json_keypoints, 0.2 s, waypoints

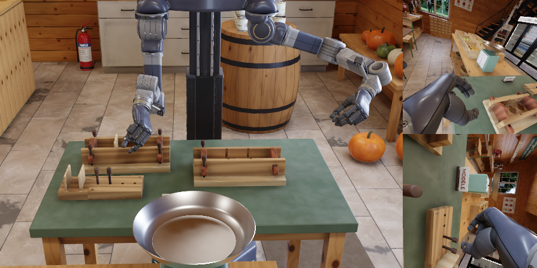R 538 -271 141, 40 -62 -67, 83 56 -3, 16, tips 15 25 125, 15 69 126, 6 43 74, -10 40 66, -22 39 60. L 479 421 211, -1 -78 -62, -100 0 1, 31, tips 15 -24 125, 24 -69 125, 6 -70 125, -10 -40 66, -21 -40 59. Base. Camera 2015 -79 895, -90 3 -43, 3 100 0
{"right": {"points": [489.3, -196.5, 221.3, 522.6, -281.3, 141.2, 552.5, -260.9, 140.2], "thumb": [14.9, 25.0, 124.7], "index": [15.1, 68.9, 125.6], "middle": [6.4, 43.4, 73.9], "ring": [-10.0, 40.3, 66.0], "little": [-21.6, 39.5, 59.8]}, "left": {"points": [479.4, 514.7, 285.8, 453.2, 420.7, 211.6, 503.9, 420.5, 211.3], "thumb": [14.9, -23.9, 124.5], "index": [23.5, -69.4, 125.1], "middle": [6.5, -69.9, 125.1], "ring": [-9.7, -39.9, 66.2], "little": [-21.2, -39.6, 59.2]}, "base": [0.0, 0.0, 0.000]}

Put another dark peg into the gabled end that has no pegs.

{"right": {"points": [521.5, -232.6, 212.0, 543.9, -322.8, 134.0, 576.2, -306.9, 133.2], "thumb": [14.8, 25.1, 124.7], "index": [14.8, 68.9, 125.7], "middle": [6.0, 43.4, 73.4], "ring": [-10.1, 40.3, 65.4], "little": [-21.1, 39.4, 59.1]}, "left": {"points": [479.2, 514.0, 286.7, 453.2, 420.8, 211.3, 504.0, 420.7, 211.1], "thumb": [15.0, -24.0, 124.5], "index": [23.1, -69.9, 125.1], "middle": [7.2, -70.5, 125.0], "ring": [-9.8, -39.9, 66.0], "little": [-21.8, -39.6, 58.1]}, "base": [0.5, 0.7, 0.000]}
